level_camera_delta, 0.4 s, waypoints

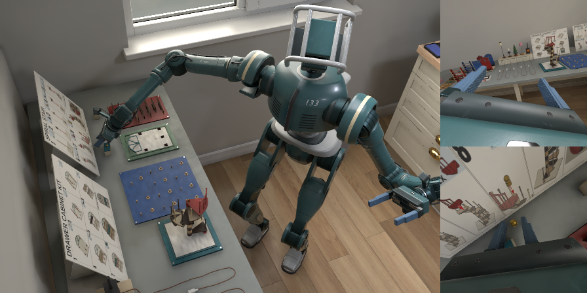R -463 1378 1322, -60 80 4, 6 -1 100, 31. L 547 1124 807, -91 7 -40, -34 41 84, 110. Base. Camera 1411, 3 73 69, 100 -4 0

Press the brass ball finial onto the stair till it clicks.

R492511500500500500500 L500500500 B500500500
